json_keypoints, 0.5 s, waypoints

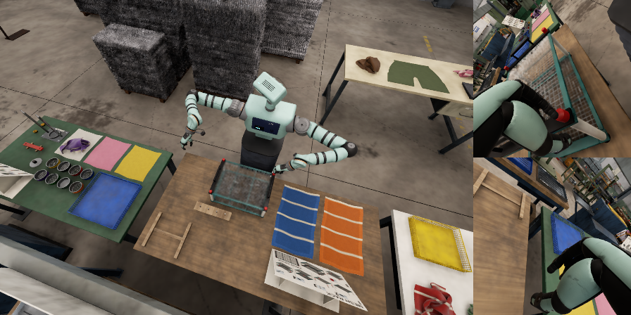R 407 -441 1088, 1 0 -100, 85 -53 0, 21, tips 13 16 105, 13 63 105, 5 37 62. L 345 167 991, 0 -1 -100, -32 95 -1, 15, tips 12 -19 104, 13 -56 104, 6 -37 62. Base. Camera 1002 70 2125, -51 -15 -85, -32 95 2
{"right": {"points": [406.4, -441.5, 1208.1, 390.0, -430.5, 1088.0, 424.5, -452.0, 1088.2], "thumb": [12.6, 16.2, 104.6], "index": [13.2, 62.5, 105.3], "middle": [5.2, 36.5, 62.3]}, "left": {"points": [344.0, 167.9, 1110.8, 339.0, 183.4, 990.7, 350.2, 150.6, 991.0], "thumb": [12.3, -19.2, 104.1], "index": [13.0, -56.0, 104.3], "middle": [5.5, -36.8, 61.8]}, "base": [0.0, 0.0, 0.000]}

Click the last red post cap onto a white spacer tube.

{"right": {"points": [407.0, -441.3, 1208.2, 390.3, -430.2, 1088.1, 425.4, -452.0, 1088.3], "thumb": [12.8, 16.4, 104.5], "index": [13.2, 62.4, 105.4], "middle": [5.2, 36.6, 62.4]}, "left": {"points": [345.2, 168.0, 1105.9, 338.9, 186.6, 985.9, 351.7, 149.4, 985.9], "thumb": [12.4, -19.0, 104.1], "index": [12.0, -64.5, 106.5], "middle": [5.5, -36.8, 61.3]}}
